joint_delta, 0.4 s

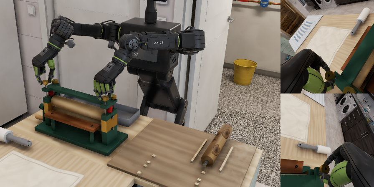R joints 103 26 -88 70 64 -90 68, 643 -190 1092, -2 -2 -100, 89 -45 -1, 11, tips 16 28 124, 15 63 126, 7 45 63, -10 43 56, -22 41 51. L joints 112 24 -105 65 101 -57 15, 650 104 1092, 1 2 -100, -89 45 0, 12, tips 15 -27 124, 16 -63 125, 7 -45 63, -10 -43 56, -22 -42 51. Torso joints 400. Base. Camera 1625 722 1648, -82 -39 -42, -45 90 3

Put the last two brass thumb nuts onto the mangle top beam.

R495502499504497503504489t501512497i502487496r500499500l500500500 L495502499505495505504488t501489497i501511497m500500500r500500500l500500500 B500500500
